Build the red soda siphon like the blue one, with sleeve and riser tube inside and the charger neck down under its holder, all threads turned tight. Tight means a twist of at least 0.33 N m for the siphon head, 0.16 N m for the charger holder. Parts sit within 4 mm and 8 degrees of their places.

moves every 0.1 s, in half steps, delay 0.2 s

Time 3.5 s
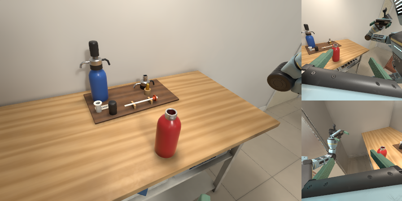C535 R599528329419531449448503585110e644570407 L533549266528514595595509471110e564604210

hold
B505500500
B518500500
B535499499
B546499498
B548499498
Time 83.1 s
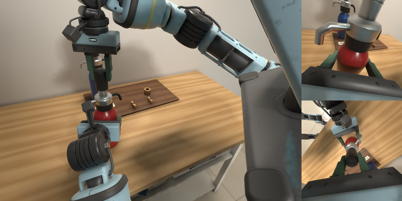C535 R468557357501600499400501507035e534526389 L467598358493536593600499508078e505623255

hold
hold
R500506500501546498500e504492499
R500506500501594498500
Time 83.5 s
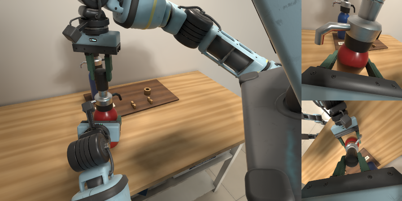C535 R468557357501600500400501507035e534526389 L467598358493536593600499508078e505623255

R500506500501612498500
R501506503503614499500
R501506503503614497500
R501506503503616497500
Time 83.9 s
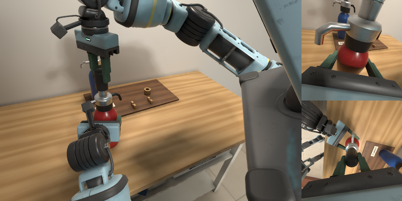C535 R468557357501600499432501573035e535524389 L467598358493536593600499508078e505623255

R500506500503616497500e504486493
R499506502503614497500
R501506503503614497500
R501506503503616497500
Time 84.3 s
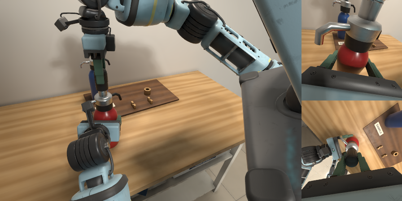C535 R468557356501600499509501600035e536521388 L467598358493536593600499508078e505623255

R501506503503616497500
R501506503503616497500e506482489
R501508503503614497500
R501508503504614495500
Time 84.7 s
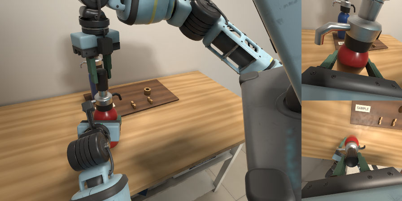C535 R468557356500600499581500559035e537518387 L467598358493536593600499508078e505623255

R501508503504616495500
R501508503504616495500
R503508503502614494500
R503508503502608494500e505482485
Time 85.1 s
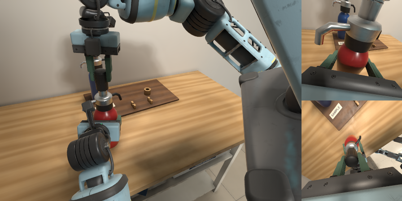C535 R468557356500600499598500479035e539515385 L467598358493536593600499508078e505623255

R503508503502578494500
R504508501502544494512
R504508501501518496500
hold
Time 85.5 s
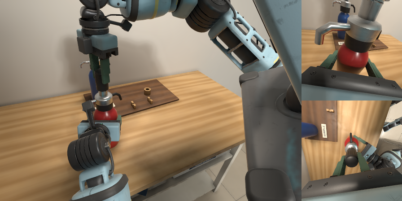C535 R468557357500600499570500429035e540511383 L467598358493536593600499508078e505623255

hold
R501498498501492498500
R501498498500452500500
R500500500497406501500
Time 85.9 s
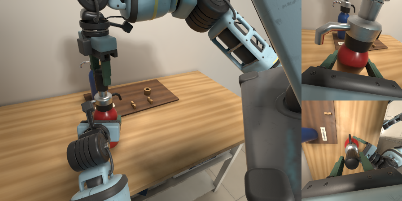C535 R468558357501600500570499429047e539512383 L467598358493536593600499508078e505623255

R499500502497384501500
R500500500497380501500
R500500500497380501500
R500500500497380501500
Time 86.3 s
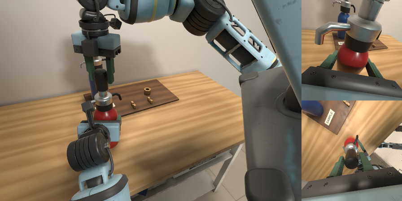C535 R468558357501600499600499499047e538516385 L467598358493536593600499508078e505623255

R500498500497380501500
R500498500499380502500e497510503
R500500500499380504500
R501500498497380501500
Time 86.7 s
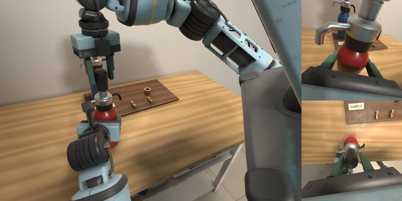C535 R468558357502600500563499577047e536519387 L467598358493536593600499508078e505623255

R500500500497380501500
R500500500497380501500
R502500501497380501500
R500500500497380501500e497506501
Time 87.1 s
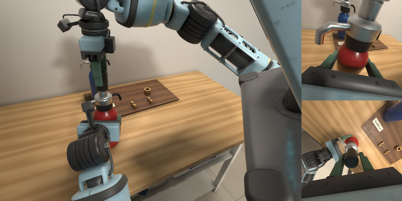C535 R468558357502600500479501598047e535523388 L467598358493536593600499508078e505623255

R500500500499380502500
R501498498499378502500
R501500498497378501500
R500500500497380501500
